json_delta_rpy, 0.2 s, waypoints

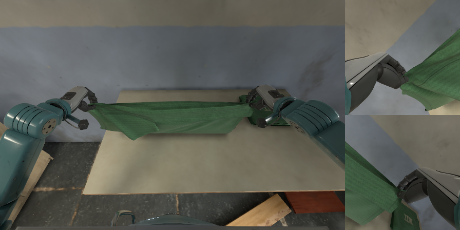R 498 -309 326, 46 0 -89, 89 1 46, 0, tips 13 42 123, 24 56 125, 3 59 126. L 491 308 327, 46 0 -89, -89 -1 -46, 0, tips 16 -41 122, 20 -57 125, 5 -57 124. Base. Head 0 49. Camera 108 0 700, 66 0 -75, 0 -100 0

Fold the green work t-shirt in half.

{"right": {"position": {"x": 3.4, "y": -1.0, "z": 38.8}, "rotation": {"roll": 0.0, "pitch": -5.5, "yaw": 0.0}, "thumb": {"thumb_x": 6.3, "thumb_y": 29.6, "thumb_z": -16.0}, "index": {"index_x": -4.5, "index_y": -20.2, "index_z": -10.0}, "middle": {"middle_x": 1.5, "middle_y": -13.1, "middle_z": -6.2}}, "left": {"position": {"x": 3.4, "y": 0.0, "z": 38.8}, "rotation": {"roll": 0.0, "pitch": -5.5, "yaw": 0.0}, "grip": 0.00, "thumb": {"thumb_x": 3.7, "thumb_y": -29.7, "thumb_z": -16.0}, "index": {"index_x": -0.7, "index_y": 21.1, "index_z": -10.2}, "middle": {"middle_x": -0.1, "middle_y": 10.7, "middle_z": -5.2}}, "base": {"forward": 0.0, "left": -0.2, "turn_left": 0.0}}
